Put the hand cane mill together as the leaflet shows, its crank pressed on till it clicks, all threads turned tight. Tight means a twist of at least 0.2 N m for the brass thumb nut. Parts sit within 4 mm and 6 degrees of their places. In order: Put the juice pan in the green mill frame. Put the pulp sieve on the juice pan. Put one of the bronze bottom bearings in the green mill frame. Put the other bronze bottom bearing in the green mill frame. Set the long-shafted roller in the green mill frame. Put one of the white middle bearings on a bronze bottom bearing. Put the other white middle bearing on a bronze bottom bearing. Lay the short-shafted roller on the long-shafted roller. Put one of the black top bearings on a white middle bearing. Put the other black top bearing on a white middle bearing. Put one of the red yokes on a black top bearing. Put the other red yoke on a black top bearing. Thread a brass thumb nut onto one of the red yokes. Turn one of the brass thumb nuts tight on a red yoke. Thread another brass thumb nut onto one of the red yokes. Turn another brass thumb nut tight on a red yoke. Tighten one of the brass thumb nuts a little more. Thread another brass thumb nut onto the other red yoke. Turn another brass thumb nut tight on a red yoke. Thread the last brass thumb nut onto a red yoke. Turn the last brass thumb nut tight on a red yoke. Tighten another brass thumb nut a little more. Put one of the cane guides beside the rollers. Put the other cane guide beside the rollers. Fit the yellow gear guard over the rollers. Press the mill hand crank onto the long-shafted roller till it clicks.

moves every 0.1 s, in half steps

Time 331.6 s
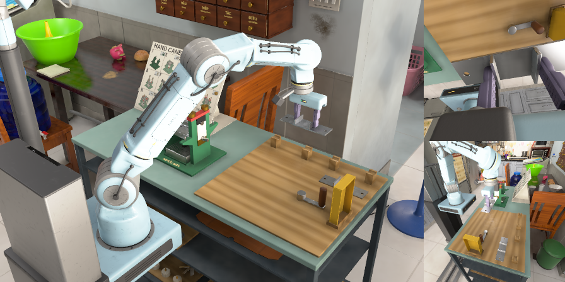C531 R559676564499600499576500435051e494612521

R418440533
R415446535
R411452536
R407458537
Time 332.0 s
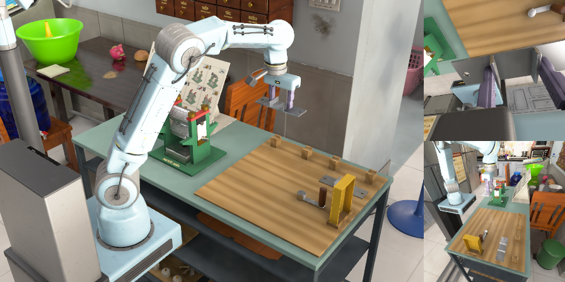C531 R540665572499600499576500435051e479603522

R404464539
R404470539
R404476539500500500500
R400480538
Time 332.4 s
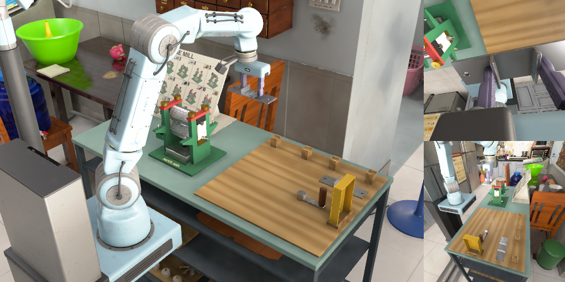C531 R522660579499600499576500435051e465597523

R400486538
R402490541
R402496541500500500500
R400502540
